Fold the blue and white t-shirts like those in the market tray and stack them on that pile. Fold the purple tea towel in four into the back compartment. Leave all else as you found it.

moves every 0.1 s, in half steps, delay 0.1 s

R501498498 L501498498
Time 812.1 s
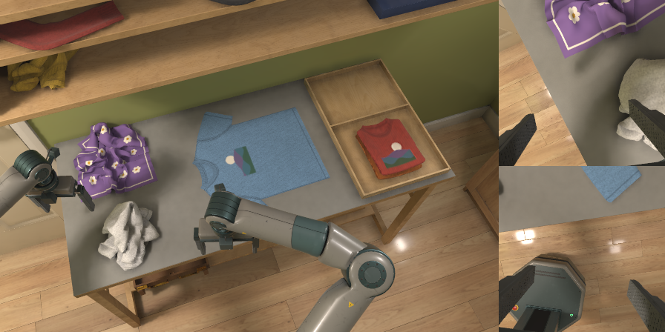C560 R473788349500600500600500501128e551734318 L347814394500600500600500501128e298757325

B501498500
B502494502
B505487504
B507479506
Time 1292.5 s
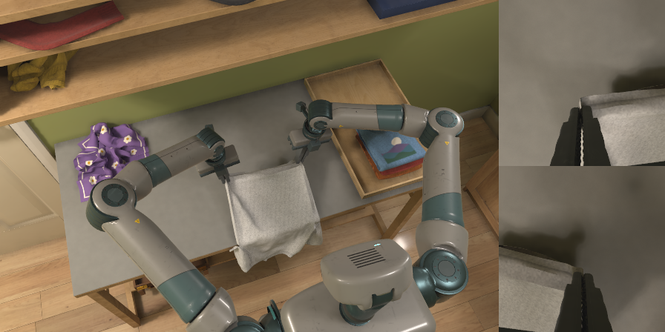C560 R529826444485599501594514531003e622757423 L467826427511599510594486531004e409729357

R467532607510502503500 L468532605510498503500e536544548
R468534605512502504500 L467534607512498504500e539544547
R468532605513502505500 L467532607513498505500e540546545
R468532605515502506500 L468532605513498505500e542548544
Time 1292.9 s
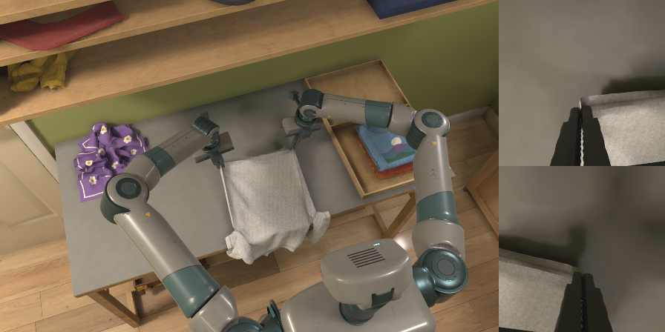C560 R524832462483598506594514531003e614760424 L462832444510598515594486531004e415736364

R466530604516502504500 L468532605515498506500e543552543
R467530607516502504500 L468530605515498506500e550552546
R465530606516502504500 L468530605516498504500e549560544
R467528607515502506500 L467528607516498504500e557562546
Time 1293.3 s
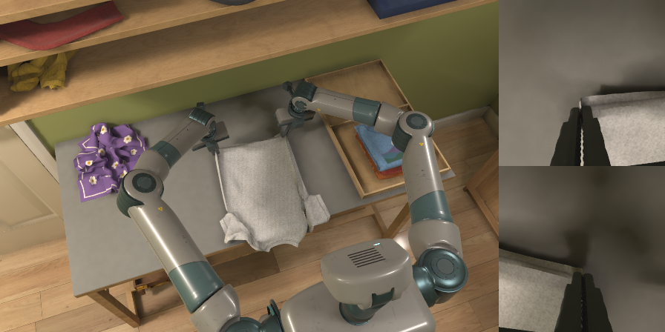C560 R519838479482597513594514531003e604764425 L457837461508597521594486531004e422744371

R467528602517502507500 L469528603516498504500e564564547
R472522589515502506500 L473524587515498506500
R478516568512502502500 L481516567
R486506540508502502500 L489506539509498505500
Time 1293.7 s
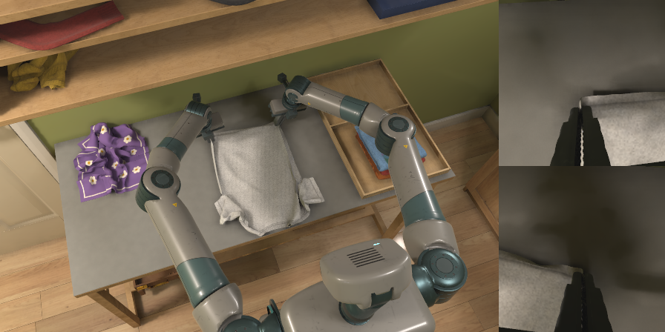C560 R515842495479596520594514531003e593768425 L452842477506596528594485530004e431752377

L495502518
hold
hold
hold
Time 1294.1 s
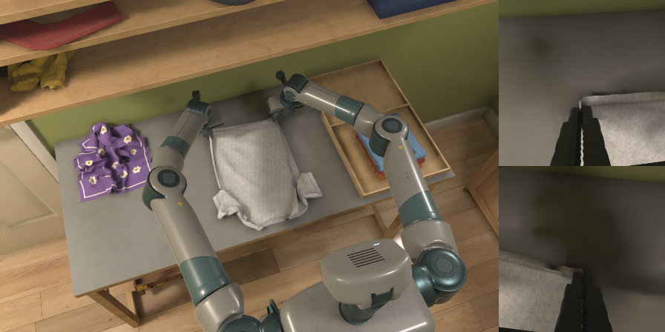C560 R514843497479595522594513531003e591768425 L451842479504595530594486531004e432754378

R501498498
hold
L501496498
R499496497
hold
hold
L501498498
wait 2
R501498498500500500511 L499498497500500500510
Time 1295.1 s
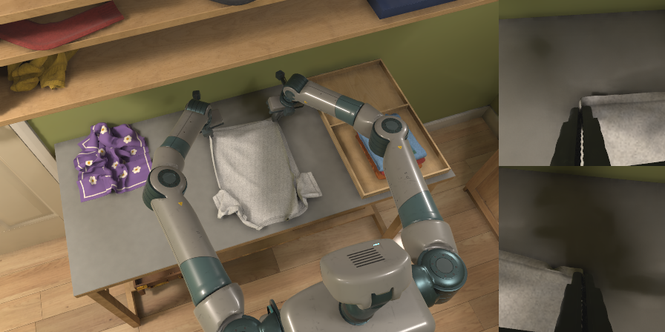C560 R514843497479595522594513531003e591768425 L451842480504595530594486531004e433754378

hold
hold
hold
hold
hold
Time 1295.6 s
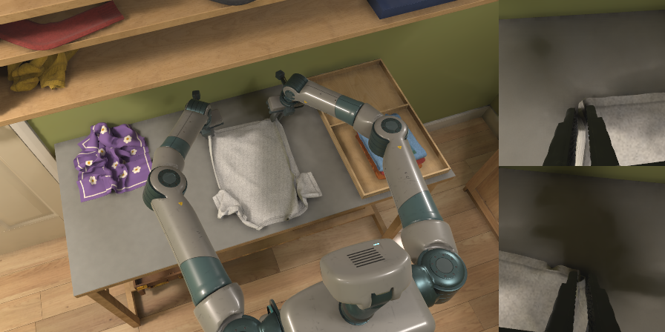C560 R514843497479595522594513531014e591768425 L451842480504595530594486531014e433754378

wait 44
R502496496502500501510 L502496496500500500510
R504496497 L500496496
R505498498500500500508 L497498496500500500504
L497498496
R507498499 L496500495
